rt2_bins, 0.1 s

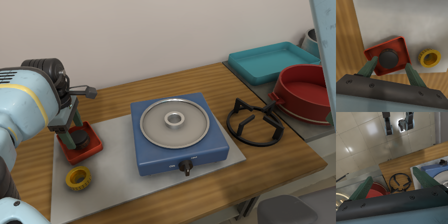R 340 -134 1070, 0 0 -100, 0 100 0, 110. L 620 455 878, 0 -1 -100, -98 18 0, 76. Base. Camera 147 273 1351, 71 -15 -69, -24 -97 -3

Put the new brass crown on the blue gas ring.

0 128 128 128 128 128 128 0 113 127 130 128 128 128 78 128 128 128
